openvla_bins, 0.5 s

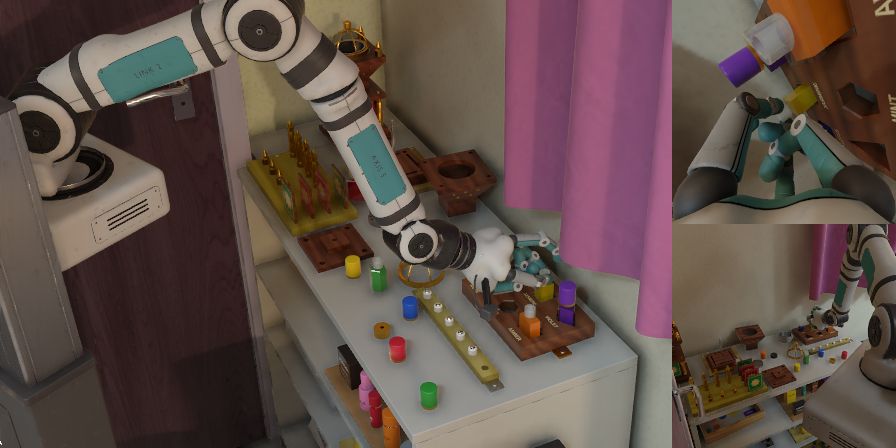R 330 81 1717, 86 25 44, -33 -39 86, 14, tips 0 -14 146, -21 7 87, -10 -14 112, -6 13 147, -39 -13 146. Base. Camera 1115, -8 -83 -55

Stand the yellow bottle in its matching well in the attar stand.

129 130 129 128 128 128 39 128 115 130 128 128 128 128 128 128 122 140 132 128 128 128 128 128 128
